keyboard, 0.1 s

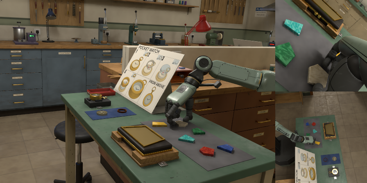R 190 402 1045, 0 100 0, -81 0 -58, 28, tips 22 24 129, 22 88 131, 8 53 89, -13 48 80. Base. Camera 404, 1 26 97, 100 -6 0

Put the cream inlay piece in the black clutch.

> x4
